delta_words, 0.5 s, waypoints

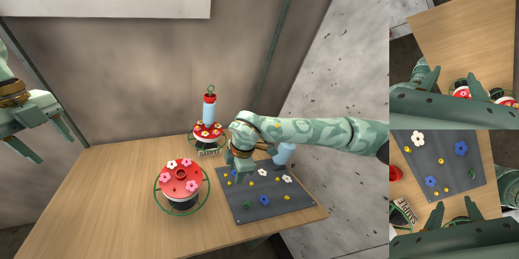R 147 412 271, 6 100 1, 8 1 -100, 46. L -339 224 219, 0 100 1, 31 -1 95, 60. Base. Head 0 38. Camera 541, 0 61 79, 100 0 0

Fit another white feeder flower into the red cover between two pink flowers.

R right 168 down 79 away 84 tipaway 1 ccw 20 tipright 5 L right 0 B500500500 E499500
